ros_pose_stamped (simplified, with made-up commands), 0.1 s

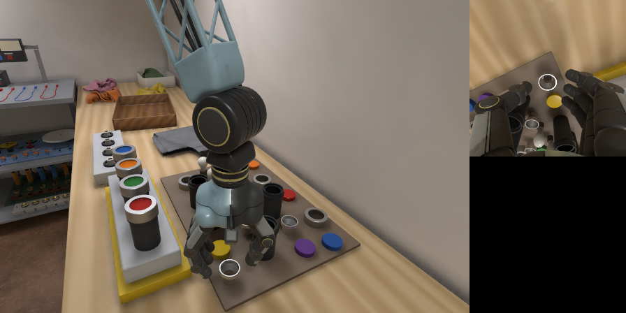R 235 -511 875, 0 0 -100, -10 100 0, 61, tips 0 -43 175, 30 41 178, 0 41 178, -30 41 178. Camera -123 -554 1279, 88 9 -46, 11 -99 2
pose: {position: {x: 0.2355, y: -0.5111, z: 0.8749}, orientation: {x: -0.048, y: 0.999, z: -0.002, w: 0.001}}
gripper: {position: 0.0609}
thumb: {thumb_x: 0.0000, thumb_y: -0.0428, thumb_z: 0.1755}
index: {index_x: 0.0303, index_y: 0.0414, index_z: 0.1780}
middle: {middle_x: 0.0000, middle_y: 0.0414, middle_z: 0.1780}
ring: {ring_x: -0.0303, ring_y: 0.0414, ring_z: 0.1780}

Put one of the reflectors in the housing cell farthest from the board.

pose: {position: {x: 0.2355, y: -0.5112, z: 0.8698}, orientation: {x: -0.048, y: 0.999, z: -0.002, w: 0.001}}
gripper: {position: 0.0571}
thumb: {thumb_x: 0.0000, thumb_y: -0.0398, thumb_z: 0.1755}
index: {index_x: 0.0303, index_y: 0.0384, index_z: 0.1780}
middle: {middle_x: 0.0000, middle_y: 0.0384, middle_z: 0.1780}
ring: {ring_x: -0.0303, ring_y: 0.0384, ring_z: 0.1780}
